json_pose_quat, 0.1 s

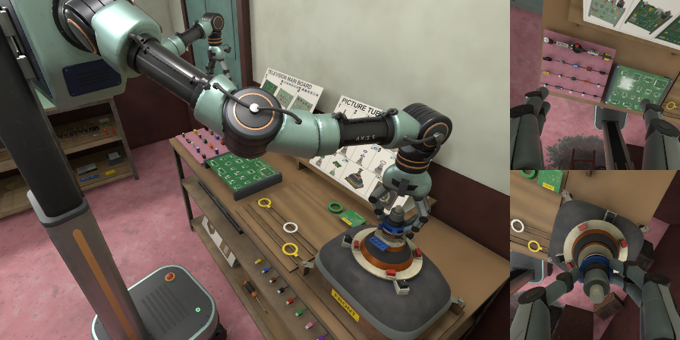R 418 -699 276, 1 0 -100, 21 -98 0, 41, tips 0 -29 145, 12 28 146, -12 30 146. L 656 236 360, 0 0 -100, 0 -100 0, 126, tips 0 75 145, 12 -74 147, -12 -74 147. Base. Camera -139 -849 760, 56 61 -56, 72 -69 -4
{"right": {"position": [0.418, -0.699, 0.276], "rotation": [0.000, 0.994, 0.108, 0.003], "gripper": 0.041, "thumb": [0.000, -0.029, 0.145], "index": [0.012, 0.028, 0.146], "middle": [-0.012, 0.030, 0.146]}, "left": {"position": [0.656, 0.236, 0.360], "rotation": [0.001, -1.000, 0.000, 0.001], "gripper": 0.126, "thumb": [0.000, 0.075, 0.145], "index": [0.012, -0.074, 0.147], "middle": [-0.012, -0.074, 0.147]}, "base": [0.000, 0.000, 0.000]}

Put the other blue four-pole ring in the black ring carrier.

{"right": {"position": [0.419, -0.699, 0.269], "rotation": [0.002, 0.994, 0.108, 0.003], "gripper": 0.025, "thumb": [0.000, -0.011, 0.139], "index": [0.012, 0.013, 0.142], "middle": [-0.012, 0.014, 0.143]}, "left": {"position": [0.656, 0.237, 0.360]}}
